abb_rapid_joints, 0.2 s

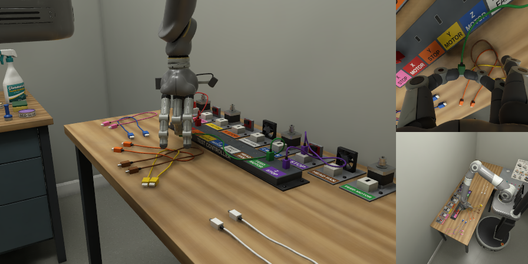R joints 15 62 31 115 115 -38 39, 485 83 44, -3 -8 -100, -70 -71 8, 9, tips 0 -18 158, 30 95 176, 0 14 160, -30 96 176. Torso joints 974. Base. Camera -84 -749 378, 57 76 -31, 80 -60 -1
MoveAbsJ [14.7,61.6,30.8,115.2,114.7,-37.5,38.6], vmax, fine, tool0;
g_MoveTo 8.5;
Set_thumb [0.0,-18.0,157.9];
Set_index [30.3,95.3,176.1];
Set_middle [0.0,13.9,159.9];
Set_ring [-30.3,96.5,175.6];
Set_torso [973.7];
Set_base [0.0,0.0,0.0];

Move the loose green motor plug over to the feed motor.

MoveAbsJ [18.8,60.2,28.8,119.4,105.2,-37.0,33.2], vmax, fine, tool0;
g_MoveTo 0.0;
Set_thumb [0.0,-6.8,151.2];
Set_index [30.3,94.3,176.7];
Set_middle [0.0,-3.1,150.5];
Set_ring [-30.3,95.3,176.0];
